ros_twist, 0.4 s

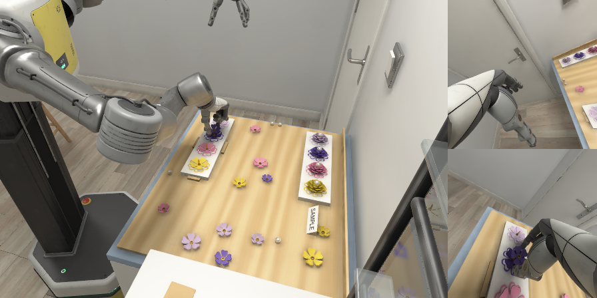R 575 -63 66, 1 1 -100, 62 78 1, 25, tips 14 20 134, 16 76 135, 7 47 76, -11 44 68. L 643 190 336, 0 0 -100, -100 0 0, 104, tips 9 10 133, 25 -112 135, 6 -113 135, -11 -113 131. Base. Camera 524 -952 702, 8 77 -64, 100 -9 1

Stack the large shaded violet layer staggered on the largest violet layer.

right_twist: {linear: {x: 0.000, y: -0.001, z: -0.029}, angular: {x: 0.00, y: 0.00, z: 0.00}}
right_gripper: {position: 0.026}
right_thumb: {thumb_x: 0.000, thumb_y: -0.008, thumb_z: 0.001}
right_index: {index_x: 0.000, index_y: 0.008, index_z: 0.001}
right_middle: {middle_x: 0.000, middle_y: 0.000, middle_z: 0.000}
right_ring: {ring_x: 0.000, ring_y: 0.000, ring_z: 0.000}
left_twist: {linear: {x: 0.000, y: 0.000, z: 0.000}, angular: {x: 0.00, y: 0.00, z: 0.00}}
left_gripper: {position: 0.104}
left_thumb: {thumb_x: 0.000, thumb_y: 0.000, thumb_z: 0.000}
left_index: {index_x: 0.000, index_y: 0.000, index_z: 0.000}
left_middle: {middle_x: 0.000, middle_y: 0.000, middle_z: 0.000}
left_ring: {ring_x: 0.000, ring_y: 0.000, ring_z: 0.000}
cmd_vel: {linear: {x: 0.000, y: 0.000}, angular: {z: 0.000}}
